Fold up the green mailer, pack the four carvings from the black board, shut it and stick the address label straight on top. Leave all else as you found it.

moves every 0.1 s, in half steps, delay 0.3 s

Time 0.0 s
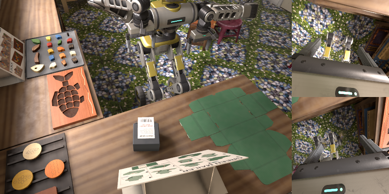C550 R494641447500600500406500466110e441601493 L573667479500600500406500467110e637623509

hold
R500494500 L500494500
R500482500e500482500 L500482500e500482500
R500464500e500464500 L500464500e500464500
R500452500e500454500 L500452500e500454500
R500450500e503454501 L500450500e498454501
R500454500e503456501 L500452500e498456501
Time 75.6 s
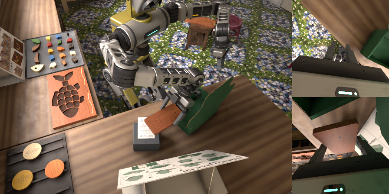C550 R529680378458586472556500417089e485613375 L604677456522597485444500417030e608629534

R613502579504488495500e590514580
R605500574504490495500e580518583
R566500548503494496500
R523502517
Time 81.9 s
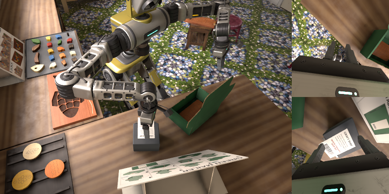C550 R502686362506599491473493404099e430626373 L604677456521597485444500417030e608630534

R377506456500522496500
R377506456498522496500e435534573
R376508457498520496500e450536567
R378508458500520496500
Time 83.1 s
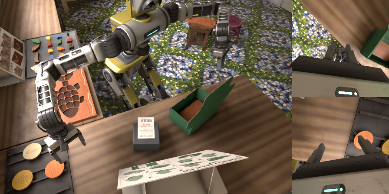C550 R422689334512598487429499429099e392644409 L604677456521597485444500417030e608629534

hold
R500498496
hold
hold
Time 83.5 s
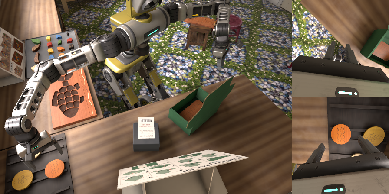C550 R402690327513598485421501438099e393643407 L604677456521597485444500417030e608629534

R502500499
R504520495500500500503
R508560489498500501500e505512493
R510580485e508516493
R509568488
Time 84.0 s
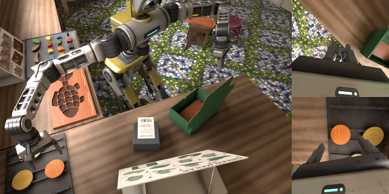C550 R402690327513598484421500438099e393643407 L604677456521597485444500417030e608629534

R505544493
R502520499
hold
R500498500
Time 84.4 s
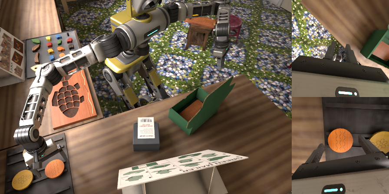C550 R404704324512598484421500438102e394645405 L604677455522597485444500417030e608629534

hold
R500500500500500500466
hold
hold
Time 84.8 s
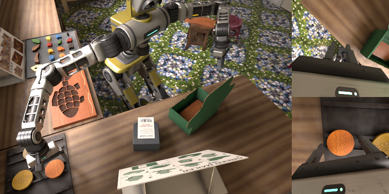C550 R404706324512598483421500438102e394645405 L604677456521597485444500417030e608629534

hold
hold
hold
R500484500
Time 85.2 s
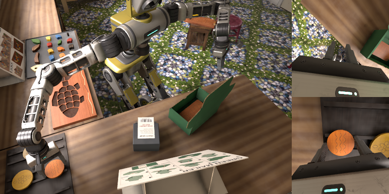C550 R404707324512598483421500438078e394645405 L604677456521597485444500417030e608629534

R500448500
R504422503
R509418504
R532434512
R571460525e495508512
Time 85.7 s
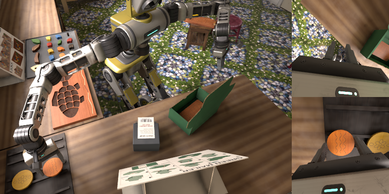C550 R404699324513598483421500438078e394644405 L604677456521597485444500417030e608629534

R599482539500498500500
R616492545
R623496549
R626498549e507498487
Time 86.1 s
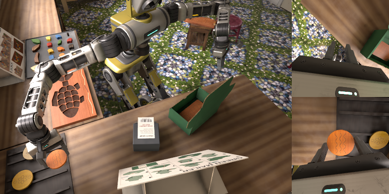C550 R415687328512598483421499438078e393643407 L604677456521597485444500417030e608629534

R626500549e515498473
R627498548
R627498548501498497500
R626498549
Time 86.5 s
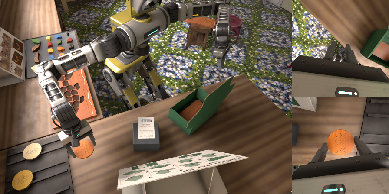C550 R441686338512598483422499438078e393643407 L604677456522597485444500417030e608629534

R626498549
R626498549502498499500
R626498549
R626498549
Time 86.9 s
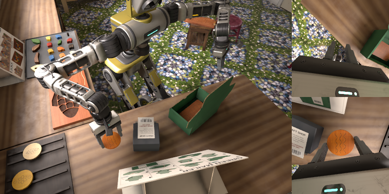C550 R468685349513598483422499438078e398639397 L604677456522597485444500417030e608629534

R623498553e596462433
R619498558e605456442
R613498563499498498500
R609500570
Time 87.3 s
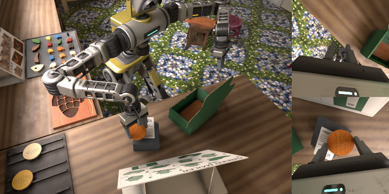C550 R495685359512598484422499437078e414631381 L604677456522597485444500417030e608629534

R607502578502498499500
R606502581
R605502582e633480497
R603502583499498498500e634482511
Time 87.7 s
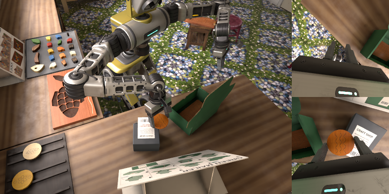C550 R520685374513598483423499436078e439623370 L604677456522597485444500417030e608630534

R603502583e632486523
R604502584502498499500
R604502584502498499500
R603502583
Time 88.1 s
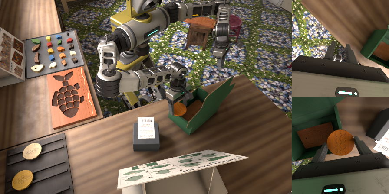C550 R543686392513598483424499435078e468619369 L604677456522597485444500417030e608629534

R582502566499498498500
R543500533
hold
hold
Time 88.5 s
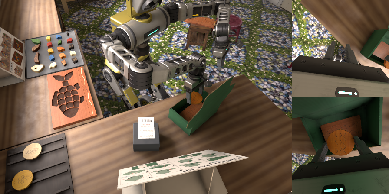C550 R565686410513598484424499435078e495619378 L604677456522597485444500417030e608629534

R499500498
Re497494499
hold
hold
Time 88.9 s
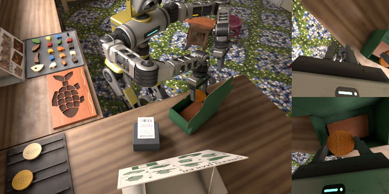C550 R568686412514598484424500435078e501620382 L604677456521597485444500417030e608629534

R501536497
R502572495501498502500
R501586497
R499576498e508534502
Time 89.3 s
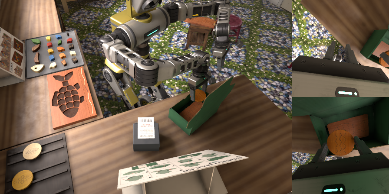C550 R568687412514598484425500434078e501619382 L604677456521597485444500417030e608629534

R500556500
R500536500
R500516500
R500504500
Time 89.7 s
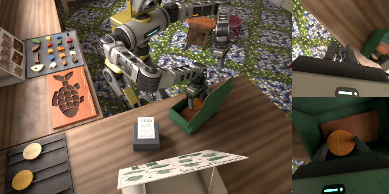C550 R568705411513598484425499434078e503629382 L604677456521597485444500417030e608629534

hold
hold
R500502500500500500511
hold
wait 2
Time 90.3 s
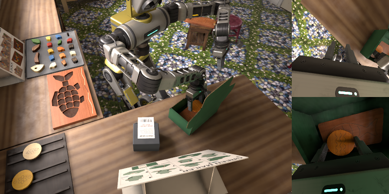C550 R568707411513598485425500434078e504630382 L604677456522597485444500417030e608629534

R500474500
R500424500
R490400490
R470412475e459448479
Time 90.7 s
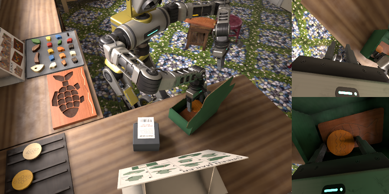C550 R568707412513598485425500434089e503630382 L604677456521597485444500417030e608629534

R445442455e432462464
R417470432500498500500e403480453
R399490416e379494450
R393496413e368500459
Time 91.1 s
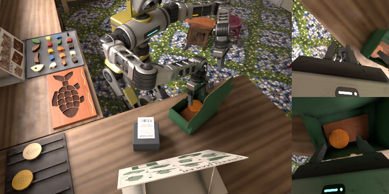C550 R565690409513598485425500434089e498621380 L604677456521597485444500417030e608629534

R393496413501498502500
R393496413
R393498413498498501500
R392498416498498501500
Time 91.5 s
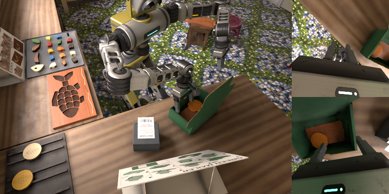C550 R545686393514598485426500433089e473619370 L604677456521597485444500417030e608630534

R388498422e370518526
R384498431
R380500445500498500500
R375502460
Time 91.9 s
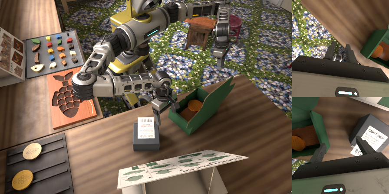C550 R521685374515598485427500432089e443623369 L604677456521597485444500417030e608629534

R368504472
R365504479499500503500
R365504479
R363506480e426548602
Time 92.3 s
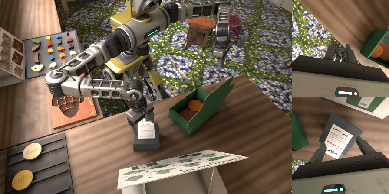C550 R495685362515598485428501431089e415631380 L604677456521597485444500417030e608630534

R363506480e442546601
R364506481e459538591
R364504481501500502500e469530584
R363504480e476516573
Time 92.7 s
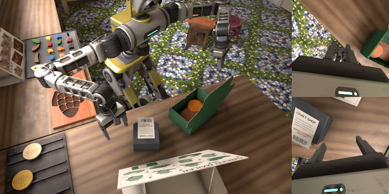C550 R466686358515598485428500430089e395641402 L604677456521597485444500417030e608629534

R362504478e485512556
R362504478499498503500e490510544
R363504480
R363504480
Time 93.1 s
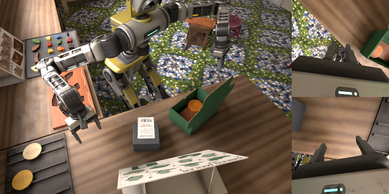C550 R436687354515598486428501430089e388648420 L604677456521597485444500417030e608629534

R362504478
R362504478e500492488
R362504478e503490473
R362504478e506482462
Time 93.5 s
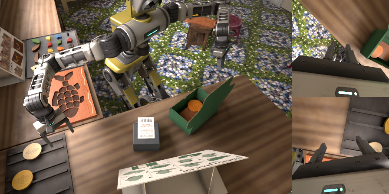C550 R406688350515598486429500429089e386649428 L604677456521597485444500417030e608629534

R395502483
R450500489
R489498492499500503500
hold
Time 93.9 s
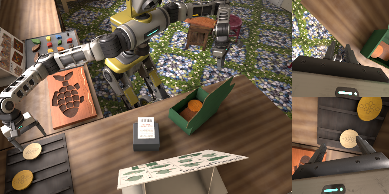C550 R376689346515598486429501429089e387646423 L604677456521597485444500417030e608629534

hold
hold
hold
R499498498
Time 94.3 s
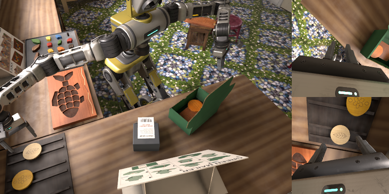C550 R370689345514598485429500429089e388645420 L604677456521597485444500417030e608629534

hold
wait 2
R505532497499500498513
R510564497
R509570495
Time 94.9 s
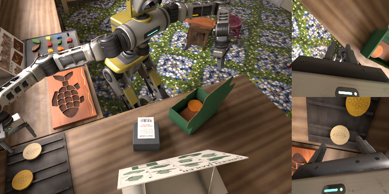C550 R370689345514598485429500429089e388644420 L604677456521597485444500417030e608629534

R508560493
R508544493
R507530496
R502516499
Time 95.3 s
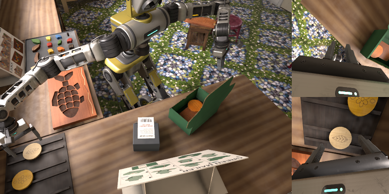C550 R371699344515598485429500429102e388648420 L603677456521597485444500417030e608629534

R500506500
hold
hold
hold
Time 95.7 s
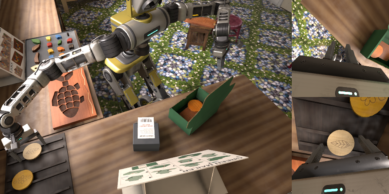C550 R373707343515598485429500429102e389650419 L604677456521597485444500417030e608629534

hold
R499500503
hold
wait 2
R500500500500500500466
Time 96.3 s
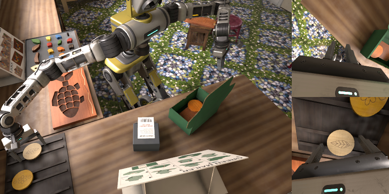C550 R373707344515598485429500429102e389651420 L604677456521597485444500417030e608629534

hold
hold
hold
hold
hold
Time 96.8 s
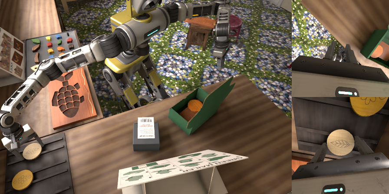C550 R373707344515598485429500429078e389651420 L604677456521597485444500417030e608629534

R500478500
R500442500
R504418500
R513418502
R542436506e495494512
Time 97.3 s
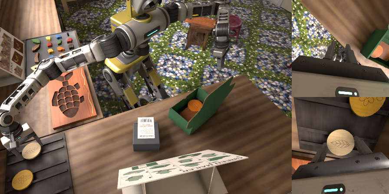C550 R372703344515598485429500429078e389650420 L604677456522597485444500417030e608629534

R585464513
R617486518
R631496521
R635498521
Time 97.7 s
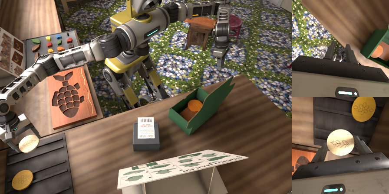C550 R379688344514598485429499429078e387646421 L604677456522597485444500417030e608629534

R637498520e503508496
R638498522501502497500e506508483
R640498521e509502470
R640498521e512492455
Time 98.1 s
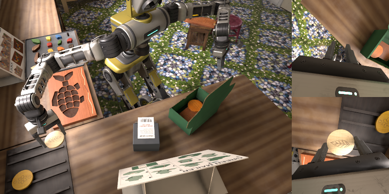C550 R407686349514598485429499429078e386648427 L604677456522597485444500417030e608629534

R639498519e515488444
R637498520e521482431
R637498520e531476419
R638498522502500499500e541470409
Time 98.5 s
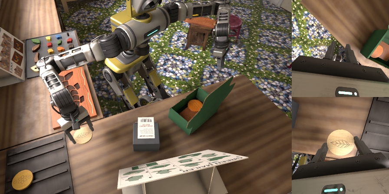C550 R437686353514598485428499430078e388648421 L604677456521597485444500417030e608629534

R640498521
R640498521
R638498522501502497500
R638498522
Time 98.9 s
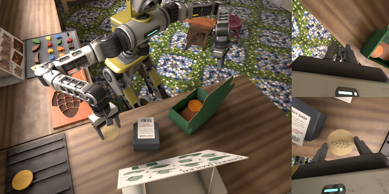C550 R470685358514598485428499430078e398640398 L604677456522597485444500417030e608629534

R638498526
R635500533
R631500542500502500500e634458444
R630502549e640460459
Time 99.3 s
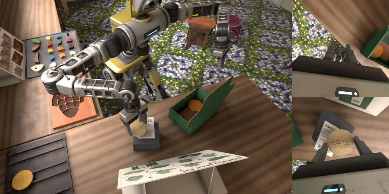C550 R496685363514598485427500431078e413632382 L604677456522597485444500417030e608629534

R627502556499502498500e640466475
R625502561501502497500
R626502563501502497500
R626504563500502500500
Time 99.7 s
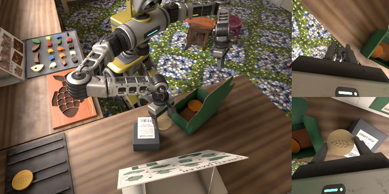C550 R524685372513598485427499432078e442623369 L604677456522597485444500417030e608629534

R626504563499502498500e636492530
R596502550499502498500
R548500524
hold
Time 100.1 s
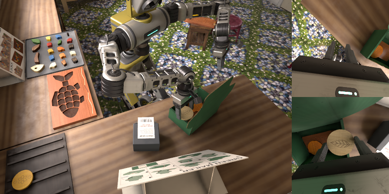C550 R550686386513598485425499433078e472620369 L604677456522597485444500417030e608629534

hold
hold
R503536496502500499500
R502574495
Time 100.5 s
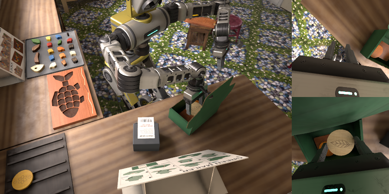C550 R559686390514598484425500434078e486619374 L603677455522597485444500417030e608629534

R500588496
R502580499
R501558502
R500538500e505512502
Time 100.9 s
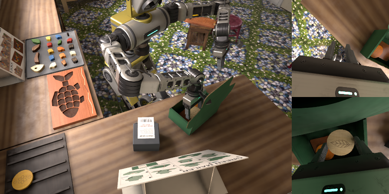C550 R560696390514598485425501434078e486623373 L604677456521597485444500417030e608629534

R500516500
hold
hold
hold
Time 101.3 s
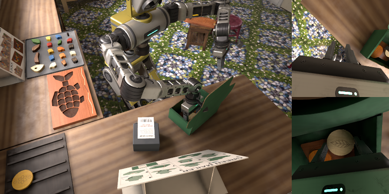C550 R560707390514598485425501434078e489630373 L604677456521597485444500417030e608629534

R500500500500502500511
hold
hold
hold
R500492500
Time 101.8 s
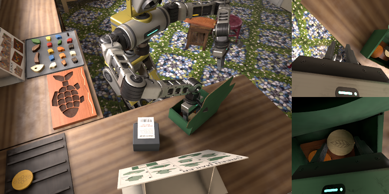C550 R560707390514598484424501434089e489630373 L604677456521597485444500417030e608629534

R500452500
R496410497
R479402487497504499500
R455424477495510498500e448454488
R420456459492518498500e419468481
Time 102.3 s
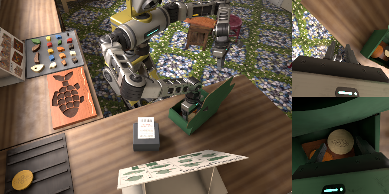C550 R560703390514598485424501434089e488628373 L604677456521597485444500417030e608629534

R392482445489522497500e392486478
R379494439485526494500e378496483
R377496438485526494500
R377496438486526496500
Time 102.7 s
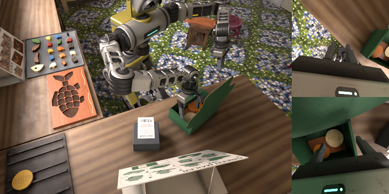C550 R550687385514597480420499440089e476619370 L604677456521597485444500417030e608629534

R377498438488524495500
R374500442489522497500
R372502447490518499500
R373504452493514499500
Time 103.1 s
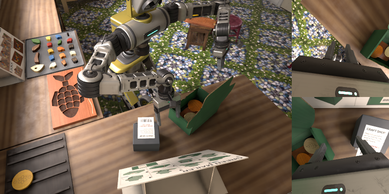C550 R523685371514593467410498457089e448620369 L604677456521597485444500417030e608629534

R372506454495510498500
R371506457495510498500
R369508458496508500500e401566610
R369508458496508500500
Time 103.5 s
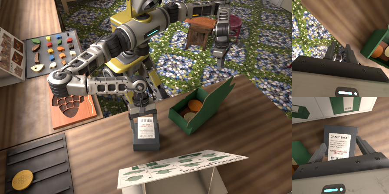C550 R496686360511591459405498469089e418630379 L604677456521597485444500417030e608630534

R372508459496508500500
R369508458496508500500
R369506458496508500500e470530587
R369506458496508500500e480526575
